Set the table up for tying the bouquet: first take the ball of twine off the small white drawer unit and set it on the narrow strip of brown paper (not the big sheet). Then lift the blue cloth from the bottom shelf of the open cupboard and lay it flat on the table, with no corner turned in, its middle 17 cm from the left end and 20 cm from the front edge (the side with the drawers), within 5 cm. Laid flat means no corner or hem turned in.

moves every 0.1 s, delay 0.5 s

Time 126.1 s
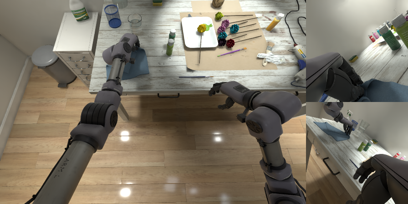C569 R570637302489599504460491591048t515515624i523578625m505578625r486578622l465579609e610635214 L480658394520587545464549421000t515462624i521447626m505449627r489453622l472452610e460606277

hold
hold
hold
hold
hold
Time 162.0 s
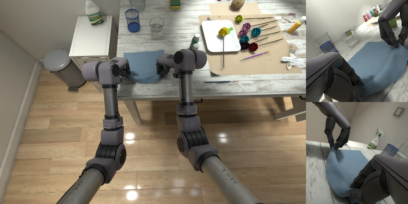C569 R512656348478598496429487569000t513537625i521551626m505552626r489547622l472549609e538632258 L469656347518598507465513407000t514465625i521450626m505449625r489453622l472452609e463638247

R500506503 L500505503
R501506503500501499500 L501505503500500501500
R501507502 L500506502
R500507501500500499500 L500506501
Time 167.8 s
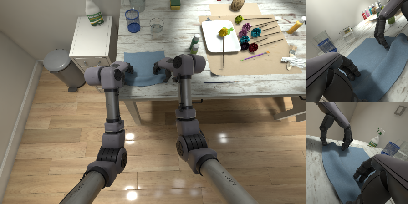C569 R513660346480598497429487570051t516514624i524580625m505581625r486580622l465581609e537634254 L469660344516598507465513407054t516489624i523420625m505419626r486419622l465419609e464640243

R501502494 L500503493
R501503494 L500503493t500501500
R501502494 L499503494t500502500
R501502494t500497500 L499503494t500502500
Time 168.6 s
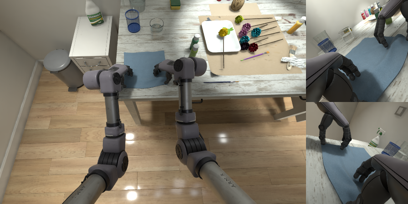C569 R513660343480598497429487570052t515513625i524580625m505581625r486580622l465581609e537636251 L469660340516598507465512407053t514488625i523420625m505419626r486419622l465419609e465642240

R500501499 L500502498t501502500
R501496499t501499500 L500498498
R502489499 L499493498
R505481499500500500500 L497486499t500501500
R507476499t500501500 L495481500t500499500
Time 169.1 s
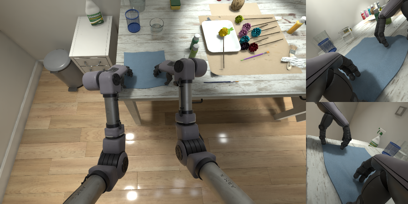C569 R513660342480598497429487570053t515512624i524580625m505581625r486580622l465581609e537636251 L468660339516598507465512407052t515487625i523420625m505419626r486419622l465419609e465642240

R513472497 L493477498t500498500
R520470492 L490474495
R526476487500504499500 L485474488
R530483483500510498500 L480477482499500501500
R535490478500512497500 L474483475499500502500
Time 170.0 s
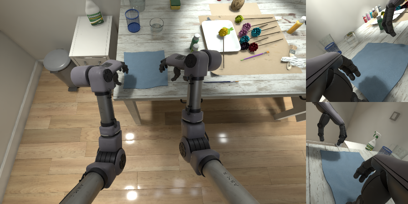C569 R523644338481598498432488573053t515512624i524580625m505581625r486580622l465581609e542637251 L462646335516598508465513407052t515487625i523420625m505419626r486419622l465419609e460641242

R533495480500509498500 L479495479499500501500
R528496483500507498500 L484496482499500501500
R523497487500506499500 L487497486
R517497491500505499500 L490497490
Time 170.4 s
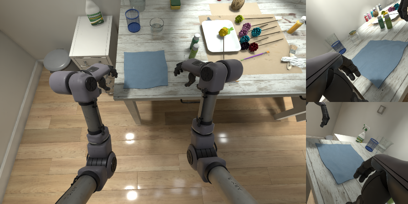C570 R540640327485599502446490583053t515512624i524580625m505581625r486580622l465581609e553644244 L451641324513599506466510407052t515487625i523420625m505419626r486419622l465419609e449645237

R512498493 L492499493
L495499496
R502500499
R500500501500501500500
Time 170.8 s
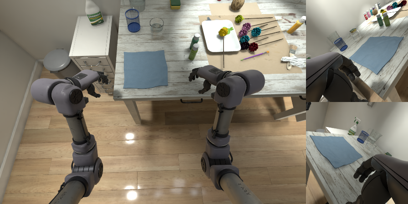C569 R554638319488599504456491589053t515512624i524580625m505581625r486580622l465581609e567646237 L443639315512599506466509406052t515487625i523420625m505419626r486419622l465419609e437647232

hold
R500500500
hold
hold
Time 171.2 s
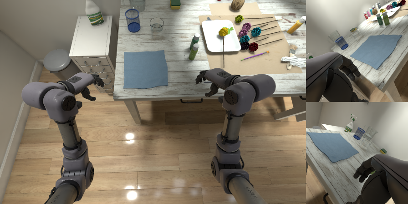C569 R558638317488599504459491591053t515512624i524580625m505581625r486580622l465581609e572647235 L441638313512599505466509407052t515487625i523420625m505419626r486419622l465419609e432647229

hold
hold
hold
hold
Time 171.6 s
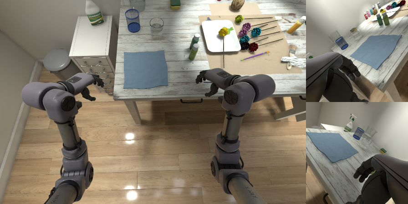C569 R558638317488599505460491591053t515512624i524580625m505581625r486580622l465581609e571647235 L441638313512599505466509407052t515487625i523420625m505419626r486419622l465419609e432647229

hold
hold
hold
hold
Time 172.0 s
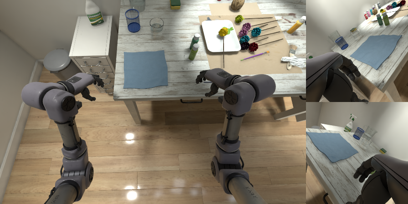C569 R558638317488599505460491591053t515512624i524580625m505581625r486580622l465581609e572647235 L441638313512599505466509406052t515487625i523420625m505419626r486419622l465419609e432647229

hold
hold
hold
hold
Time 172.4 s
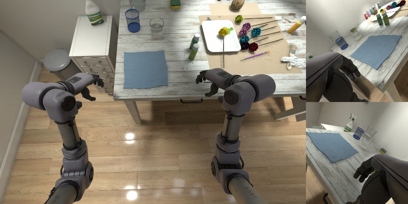C569 R558638317488599505460491591053t515512624i524580625m505581625r486580622l465581609e571647235 L441638313512599505466509406052t515487625i523420625m505419626r486419622l465419609e432647229

done
